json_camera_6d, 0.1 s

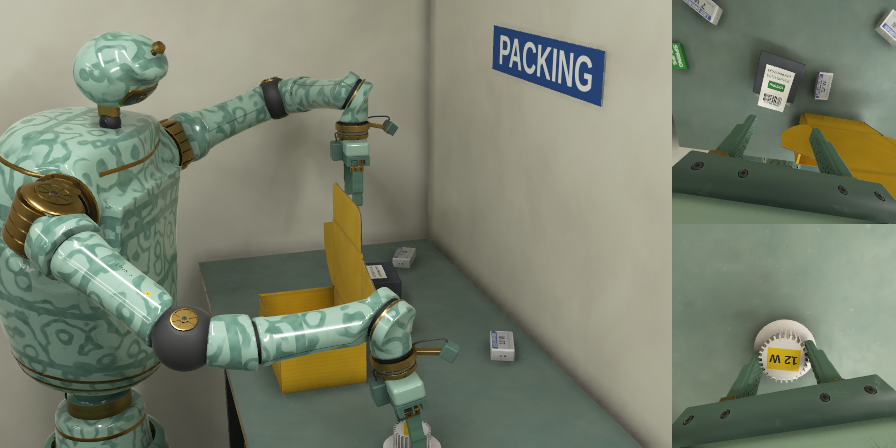R 118 328 1361, 22 91 36, 24 31 -92, 57. L 36 -62 1818, 2 95 32, 17 31 -94, 74. Base. Camera 782, -2 -95 -32
{"right": {"position": [0.118, 0.328, 1.361], "rotation": [0.944, -0.293, 0.152, 0.243, 0.305, -0.921], "gripper": 0.057}, "left": {"position": [0.036, -0.062, 1.818], "rotation": [0.984, -0.071, 0.161, 0.175, 0.308, -0.935], "gripper": 0.074}, "base": [0.000, 0.000, 0.000]}

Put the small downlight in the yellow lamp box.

{"right": {"position": [0.096, 0.294, 1.372], "rotation": [0.944, -0.292, 0.153, 0.243, 0.306, -0.920], "gripper": 0.053}, "left": {"position": [0.036, -0.062, 1.818], "rotation": [0.984, -0.071, 0.161, 0.175, 0.307, -0.935], "gripper": 0.074}, "base": [0.000, 0.000, 0.000]}
